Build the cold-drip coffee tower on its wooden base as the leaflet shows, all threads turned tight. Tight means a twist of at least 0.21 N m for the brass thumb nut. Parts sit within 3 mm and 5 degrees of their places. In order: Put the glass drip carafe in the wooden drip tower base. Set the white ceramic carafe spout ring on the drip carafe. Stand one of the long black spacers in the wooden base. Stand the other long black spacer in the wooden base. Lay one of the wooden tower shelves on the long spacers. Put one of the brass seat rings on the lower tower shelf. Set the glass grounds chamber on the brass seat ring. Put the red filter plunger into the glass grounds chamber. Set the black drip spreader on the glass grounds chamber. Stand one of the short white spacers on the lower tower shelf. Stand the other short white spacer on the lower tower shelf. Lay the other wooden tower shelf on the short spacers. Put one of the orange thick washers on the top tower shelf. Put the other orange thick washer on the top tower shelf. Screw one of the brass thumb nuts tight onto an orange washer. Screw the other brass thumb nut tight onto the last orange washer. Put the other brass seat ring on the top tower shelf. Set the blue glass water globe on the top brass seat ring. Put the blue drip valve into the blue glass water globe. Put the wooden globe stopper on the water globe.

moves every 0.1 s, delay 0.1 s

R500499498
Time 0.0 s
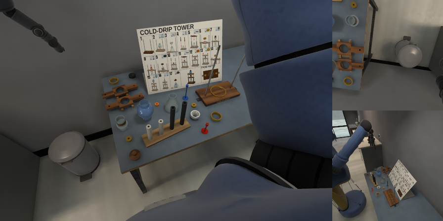C551 R399562349500600500411500454152t500408677i515590678m485590678e509458353 E473551

R500497498
R499490498e498493501
R499482498e498484501
R499475498e498479500
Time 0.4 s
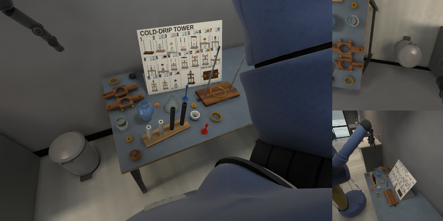C551 R399561349500600500411500454152t500408677i515590678m485590678e509458353 E473551

R500474498e499480500
R500476499e499480500
R500478499e498481501
R499479498e498481501
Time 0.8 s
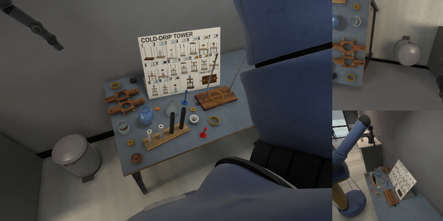C551 R399560349500600500411500453152t500408677i515590678m485590678e509457353 E473551

R499481498e498482502
R500487498e497486504
R500494498
hold
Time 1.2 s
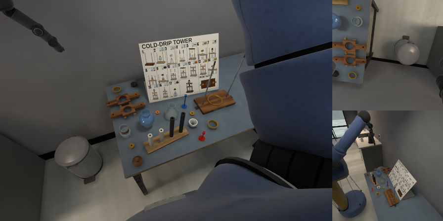C551 R399562349500600500411500454152t500408677i515590678m485590678e509458354 E473551

hold
hold
hold
B500501498
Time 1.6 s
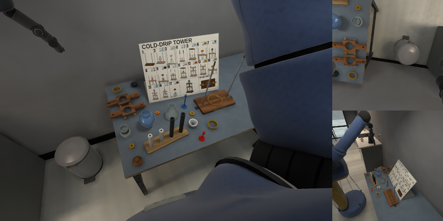C551 R399562349500600500411500454152t500408677i515590678m485590678e509458353 E473551

B501505489
B503511474
B505517459
B507522446
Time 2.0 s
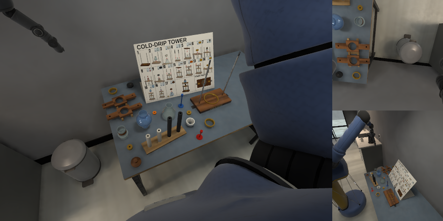C551 R399562349500600500411500453152t500408677i515590678m485590678e508458353 E473551

B508526437
B509527433
B509527433
B508526436
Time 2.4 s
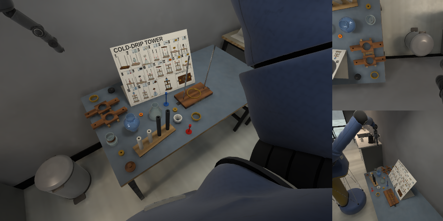C551 R399562349500600500411500453152t500408677i515590678m485590678e509458353 E473551

R500499499 B506523445
B505518457
B503511472
B502505488
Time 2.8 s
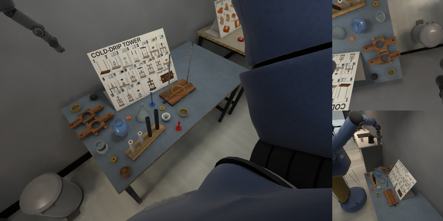C551 R399562349500600500411500454152t500408677i515590678m485590678e510458354 E473551

hold
hold
hold
hold
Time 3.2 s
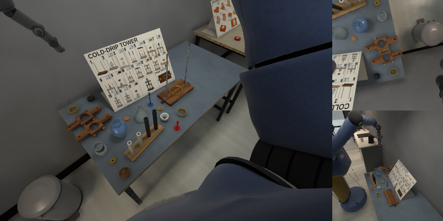C551 R399562349500600500411500454152t500408677i515590678m485590678e509458353 E473551

E502499
E518491
E543479
E564469
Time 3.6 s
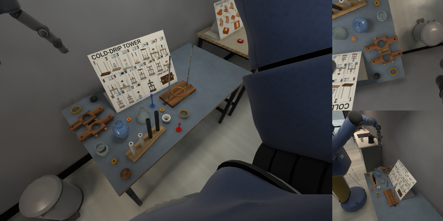C549 R407563355500600500409500459152t500408677i515590678m485590678e517459352 E476550

E565469
E546478
hold
hold
